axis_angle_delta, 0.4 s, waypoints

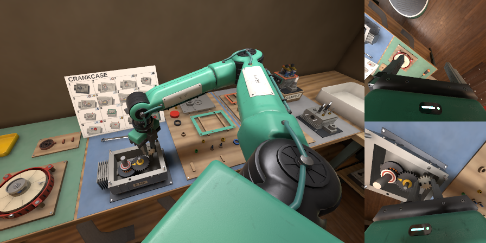R 465 -270 94, -1 0 -100, 13 -99 0, 31. L 465 316 428, 0 0 -100, 0 100 0, 110. Base. Head -49 42. Camera 109 -62 597, 49 -55 -68, -75 -66 0

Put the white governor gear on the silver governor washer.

right position: 0.0 0.0 -0.8; gripper: 2.5
left position: 0.0 0.0 0.0
base: 0.0 0.0 0.0
head: 0.2 0.0
